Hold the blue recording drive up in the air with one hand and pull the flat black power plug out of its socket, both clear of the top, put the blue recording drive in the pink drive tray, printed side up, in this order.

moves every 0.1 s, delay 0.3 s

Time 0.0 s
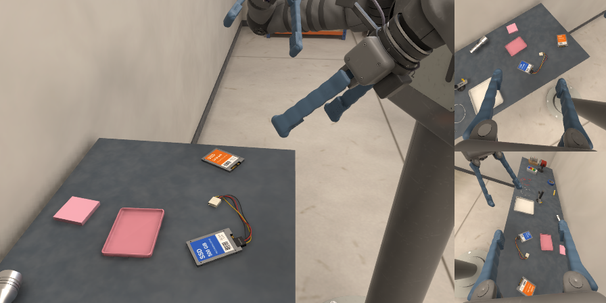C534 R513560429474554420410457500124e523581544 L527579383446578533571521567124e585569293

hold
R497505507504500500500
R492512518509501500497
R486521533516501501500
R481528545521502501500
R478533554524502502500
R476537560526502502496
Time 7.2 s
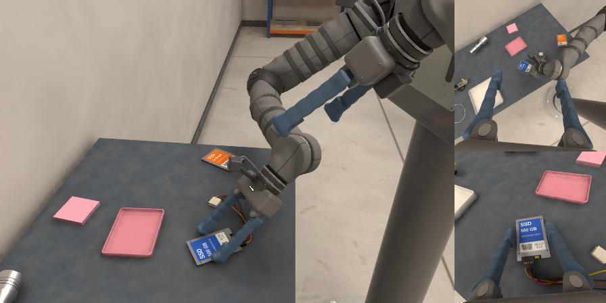C534 R485656391431565469459500591069e522613495 L527579383446578533571521567124e585569293

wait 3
R500497500497498499500 L498503496498504502490
R500493500494495499500 L496507491496509504476
R500490499489491498500 L493510483493514507500
R500489499485487497500 L492511477491518509462
R499492499482485496500 L491512474490519511500
R499494500481483495500 L490513474490520512479
R499497500481482494500 L490514476490520512500
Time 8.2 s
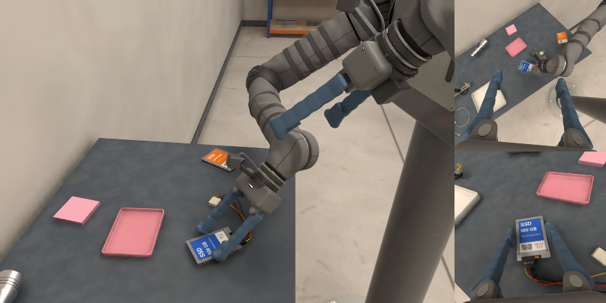C534 R485655391432564464456504590069e521612498 L526580381446577534575525561117e589570291

R499498500481481494500 L489516480490520512485
R499498500482481493500 L489519485490520513500
R499496500483480491500 L488522490490519513486
R500490498485481488500 L488525496490519514500
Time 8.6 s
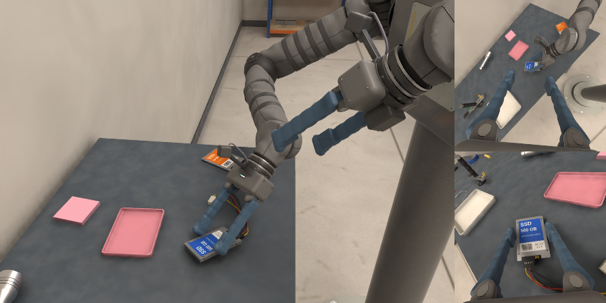C534 R485653391443558442443523579069e520608512 L523584373445574538582540541071e601573287

R500481496488483485500 L487528503490519514487
R500465493494488482500 L487532511490518514500
R500450492501494480500 L487535518489518514500
R500445492508501479500 L486538525489518515500
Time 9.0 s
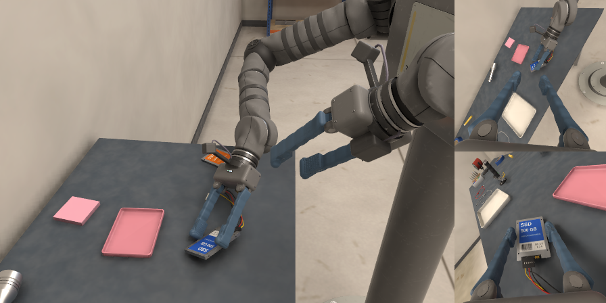C534 R485652391461550423432540561068e520601522 L519590370443570542581555519043e610575286

R500447493513506480500 L485541531489517516500
R501459495514509484500e485406466 L484542537489517516500
R500470498513509488500e493427471 L483542540489516516500
L485536537490514514500
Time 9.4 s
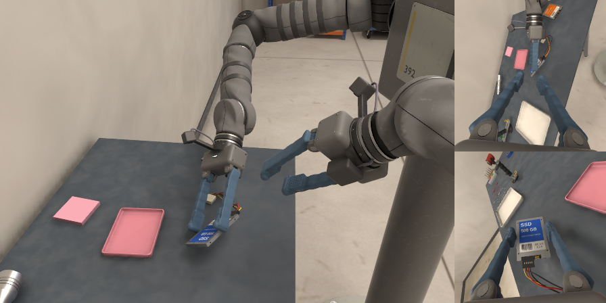C534 R485640388478552417436556552068e511578520 L515600374441566546574568497030e610580287

R500491500505503496500 L487528531492511511500
R501497500 L492518520495507507500
L495509511497504504500
hold
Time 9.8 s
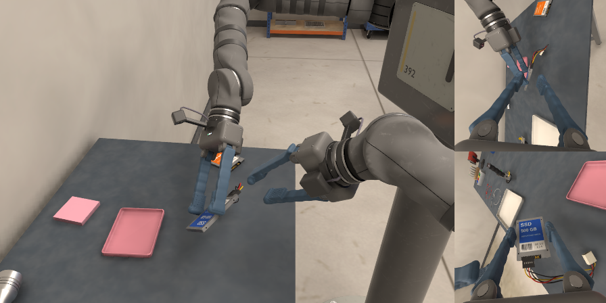C534 R485629387480565427449557564068e507554512 L510613386439562550559577477030e603590291

hold
hold
hold
L492507507502497498500
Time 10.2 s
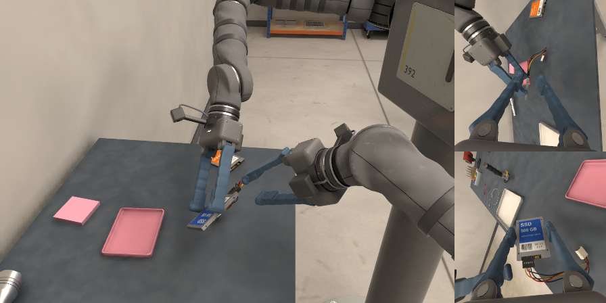C534 R485628387481567428451557566068e507552511 L508617391438560551552580470030e600594294

L484515514503495496496
L479521519503495496500
L478521518501496497492
L483517514500498499500
L487512510
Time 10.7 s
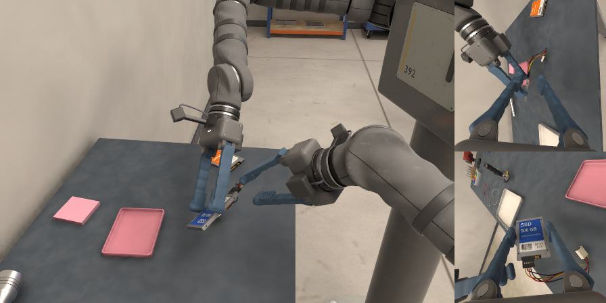C534 R485628387481567428451557566068e507552511 L506619392438560550554579471030e598596295

L492507506
hold
hold
L500501500500500500478
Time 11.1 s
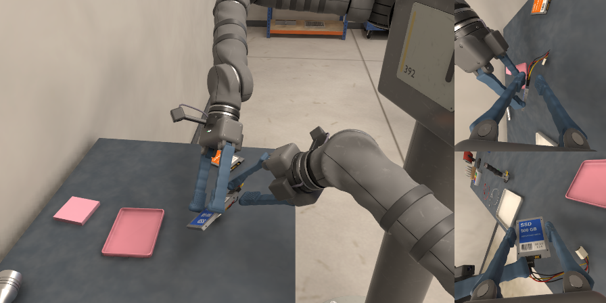C534 R485628387481567428451557566068e507552511 L500625397438561549557578474022e591602301

hold
L500500500
hold
hold
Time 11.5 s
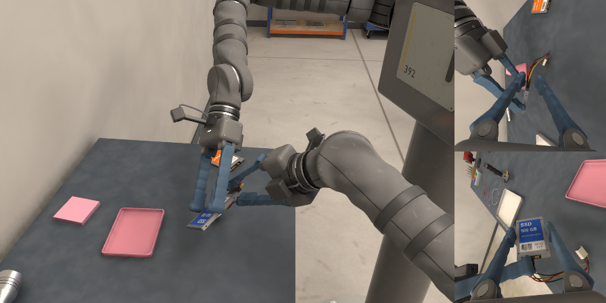C534 R485628387481567428451557566068e507552511 L499626398438561549556578474022e590602301

hold
hold
hold
L502499502
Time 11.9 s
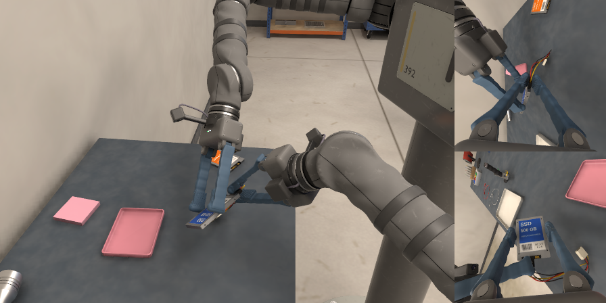C534 R485628387481567428451557566068e507551510 L499626398438561549556578474005e590602301

L504498504
L506497506
L508497508
L510496511
L512496513
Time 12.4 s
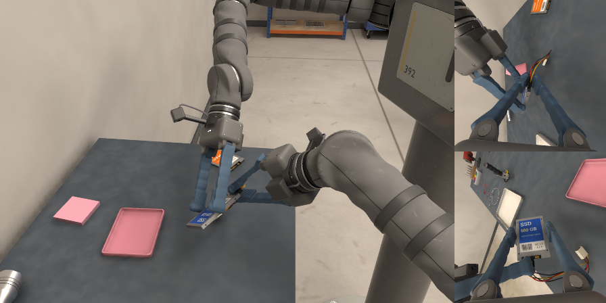C534 R486628387482567428451557566068e507551510 L500625398438561549556578474005e590602301

L513495515
R498501499500501500500 L511496512
hold
L504498505
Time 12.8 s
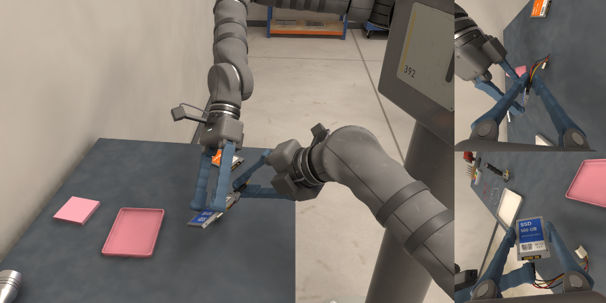C534 R486628387481567428451557566068e507551511 L502624401438561549556578474005e589603302

R500500500
hold
hold
hold
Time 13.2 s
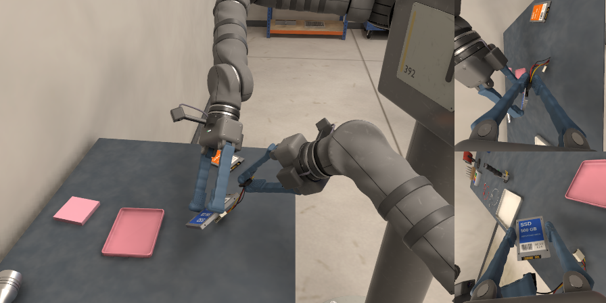C534 R485628387481567428451557566068e507552511 L505624403438561549556578474005e589603303

hold
hold
hold
hold
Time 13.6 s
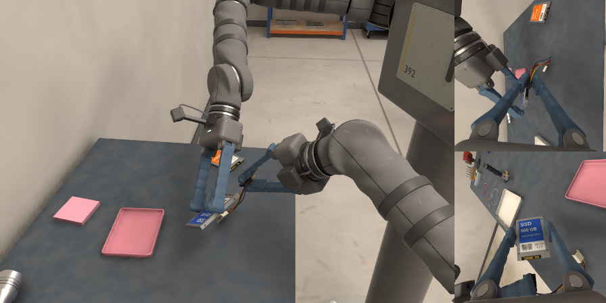C534 R485628387481567428451557566068e507552511 L505624404438561549556578474005e588603303

R493503502497500505500 L500504500502498496500
R485506505495500509500 L499509499504495491500
R476512510492499515500 L499514498507493485500
R469515513491499519500 L499518497508491482500
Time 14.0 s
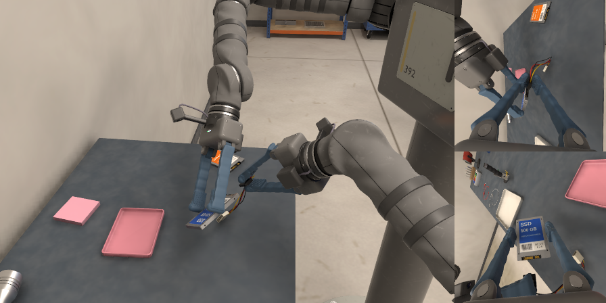C534 R485628387481567428451557566068e507552511 L505624404438561549556578474005e588603303

R465519516491498522500 L499520496509490480500
R463521517493497524500 L499521497510489480500
R460522519495495524500 L499521497510489480500
R460522518498492524500 L498522497510489480500
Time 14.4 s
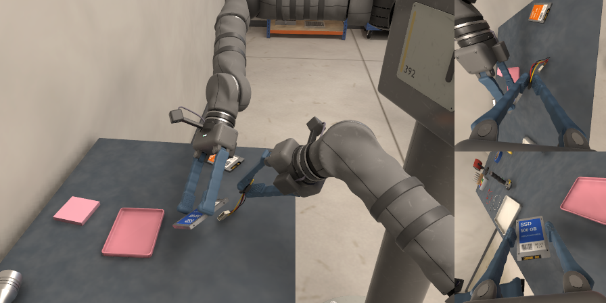C534 R479632390472558423442553561068e508562516 L504628403444567549569570483005e587604304

R459520517501490522500 L498522496510489480500
R460519515504488521500 L497522497511489480500
R462517512507486518500 L497522496511488481500
R464515510509484516500 L497522496512488481500
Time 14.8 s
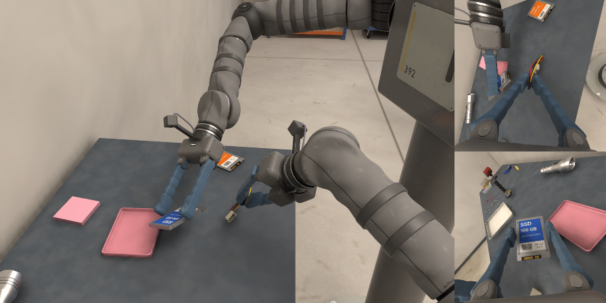C534 R467638395464546419426539555068e512578523 L504634402453573550584554499005e586606306

R467512508511483514500 L496522496513488481500
R470509506512482512500 L495522496513488482500
R474507505513481509500 L495521496514488482500
R477506504514480508500 L495521496514489483500
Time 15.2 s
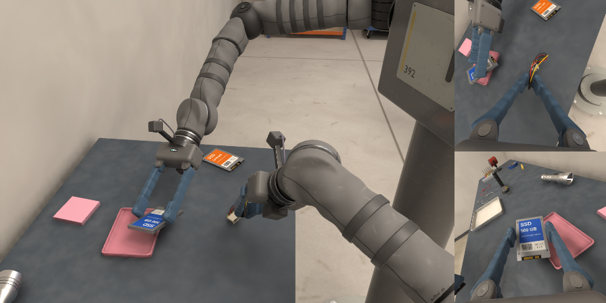C534 R455644399468545417413520545068e511577521 L503641401463576554593535515005e585609308

R481506502514480506500 L495519497514490485500
R485506501514480505500 L496518498512491488500
R490506501512482503500e497495461 L497516499509494492500
R494505501510485502500e499502470 L499516499
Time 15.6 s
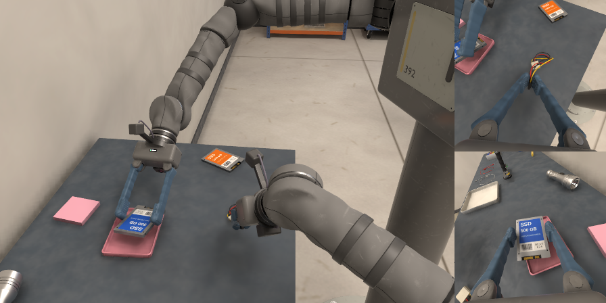C534 R447646401480553418404506527068e506566509 L501648400471574561595513530005e586613311

R498505501507490501500e500505482
Re500504491 L500507500
hold
hold
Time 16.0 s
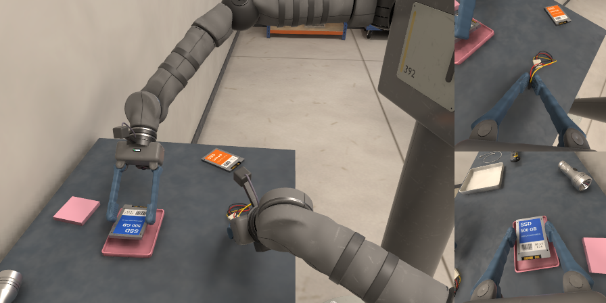C534 R444648401493563423400500509068e505563496 L500653399473571566593501536005e588617313

hold
hold
hold
hold
hold
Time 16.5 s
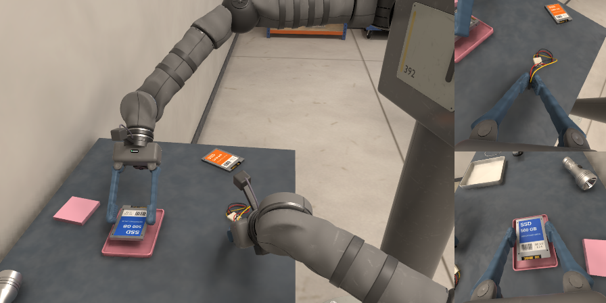C534 R444649401495565424400500506068e505564494 L500654399473571566593501537005e589617313

hold
R500505500 L500502500
R500510500 L500505500500500500540
R501513500e501514501 L500505500500500500540
R500513500e501515502 L500504500500500500540
R500511501500501500500e501514503 L500501500500500500540
R499508501500501500510e501511502 L500500500500500500540
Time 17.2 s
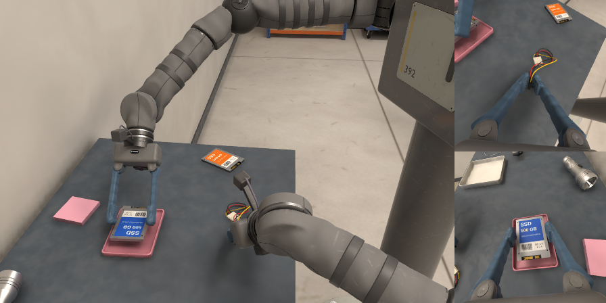C534 R444650401495565424400500506068e505565494 L500654399473571566593501537005e589618313

R500506500500501500503 L500500500500500500540
R500503500500500500500 L500500500500500500540
L500500500500500500537
hold
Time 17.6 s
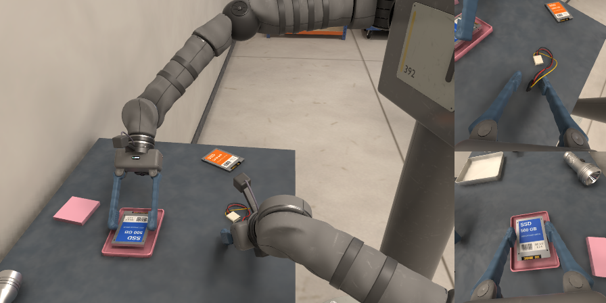C534 R444654401495565424400500507068e505569494 L500655399474571566593501537047e589618314

hold
hold
hold
hold
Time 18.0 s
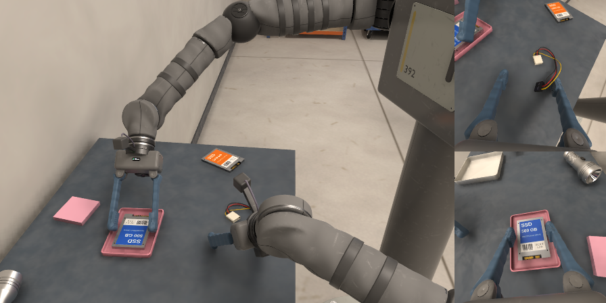C534 R444654401495565424400500507071e505570494 L500655399474571566593501537100e589618314

R500496500 L502493496
R500492500 L504485491
R500486501 L506475486e505490489
R500479503 L507469483
R500468511 L507465483
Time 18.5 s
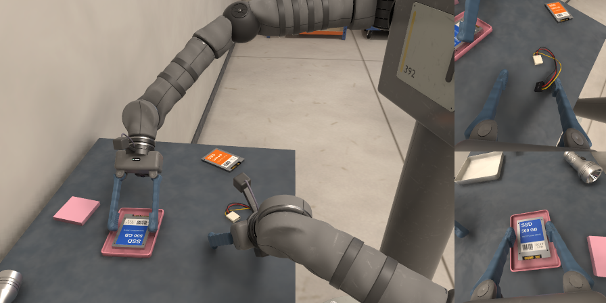C534 R444654401495565424400500506071e505570494 L501655399474571566593501537100e589618313

R501459520500500500519 L506463485
R502455529e502467537 L505467488
R503460533 L504472492
R502472526 L503482495
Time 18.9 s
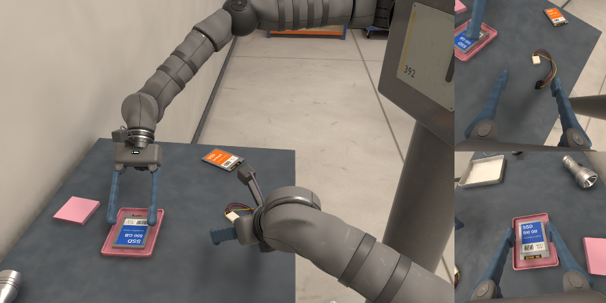C534 R444649402495565424400500507071e505565496 L502647395473571566593501537100e590614309

hold
R501494506
hold
hold
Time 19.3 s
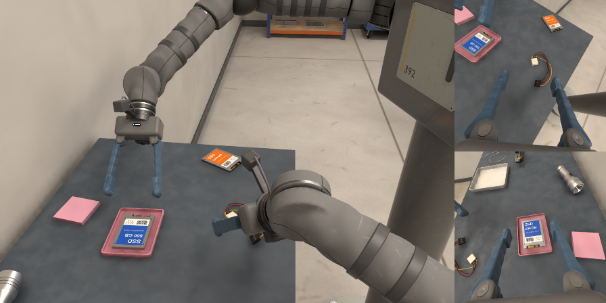C534 R445636411494565424400500507090e506556508 L504637391473571565593501537100e590610306

hold
hold
hold
hold
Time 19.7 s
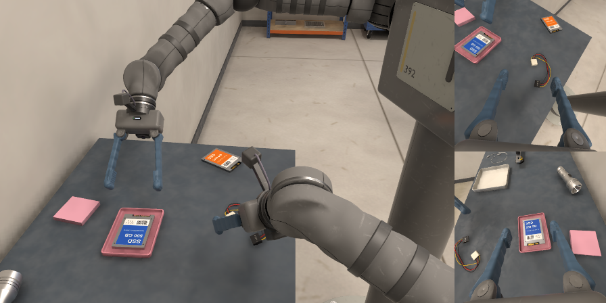C534 R445635413495565424400500507090e506555509 L504636391474571566593501537100e590609306

hold
hold
hold
hold
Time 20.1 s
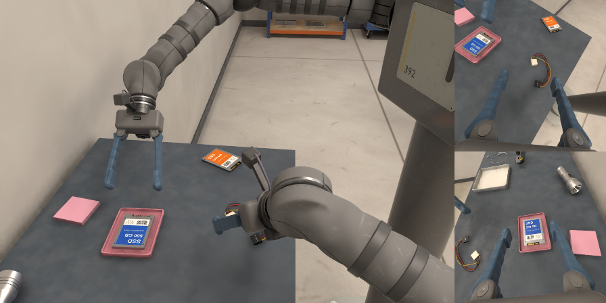C534 R445635413495565424400500507090e506555509 L504636391474571566593501537100e590609306

hold
hold
hold
hold
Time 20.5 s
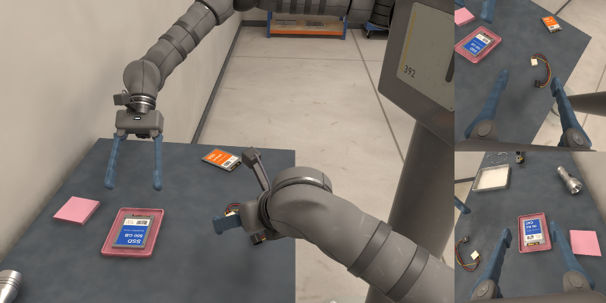C534 R445635413495565424400500507090e506555509 L504636391474571566593501537100e590609306

hold
hold
hold
hold
